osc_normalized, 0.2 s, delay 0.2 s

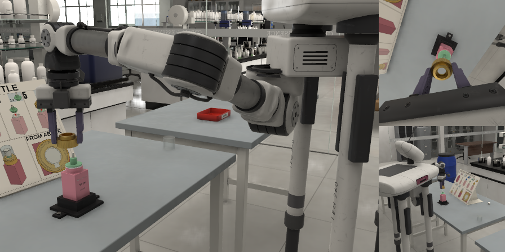R 718 38 176, 1 0 -100, -100 -9 -1, 45. Base. Camera 469 915 428, -3 -97 -25, -100 3 0

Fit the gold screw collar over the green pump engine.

[-0.006, -0.011, -0.098, 0.000, 0.000, 0.000, 0.29, 0.000, 0.000, 0.000]
